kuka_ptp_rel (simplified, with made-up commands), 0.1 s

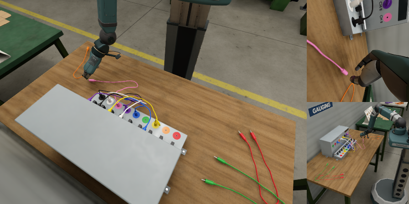R joints 38 71 95 -35 -49, 530 -385 873, -1 -56 -83, 100 -2 0, 11, tips 15 28 124, 16 65 125, 6 43 74. Torso joints 829. Camera 929 135 1447, -51 -20 -83, -35 94 -1

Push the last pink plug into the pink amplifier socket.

PTP_REL {A1 -0.13, A2 1.05, A3 0.19, A4 -2.97, A5 -2.49}
GRIP(11.1)
